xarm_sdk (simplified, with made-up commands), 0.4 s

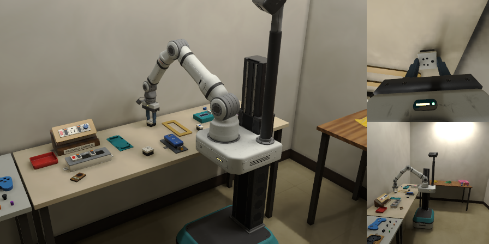R 163 -589 798, 0 -1 -100, 25 -97 1, 45. Base. Camera 1077 1235 1697, -49 -77 -41, -84 54 -1
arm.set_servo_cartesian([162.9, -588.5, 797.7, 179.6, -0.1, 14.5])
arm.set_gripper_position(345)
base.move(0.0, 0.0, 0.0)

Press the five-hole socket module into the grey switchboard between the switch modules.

arm.set_servo_cartesian([165.9, -587.2, 831.7, 179.6, -0.1, 14.0])
arm.set_gripper_position(267)
base.move(-0.1, 0.0, 0.0)
